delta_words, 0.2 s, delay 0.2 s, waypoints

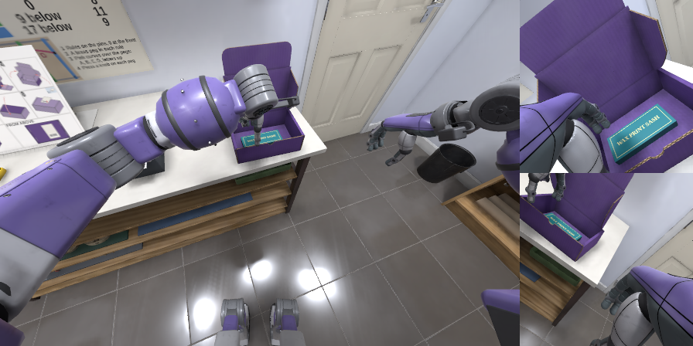R 320 350 299, 3 100 -8, -34 9 94, 44, tips 15 17 124, 21 76 126, 4 76 125, -13 77 122. L -21 376 409, 0 100 1, 27 1 -96, 74, tips 15 -2 124, 24 -91 126, 7 -91 126, -10 -40 66. Base. Head 0 56. Camera 492, 0 83 56, 100 0 0

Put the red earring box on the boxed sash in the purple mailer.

R left 1 down 1 away 1 tipaway 0 open 1t500501501i500500499m500501500 L left 107 up 7 near 56 tipaway 1 cw 8t500500500i500500500m500500500r500500498 B500500500
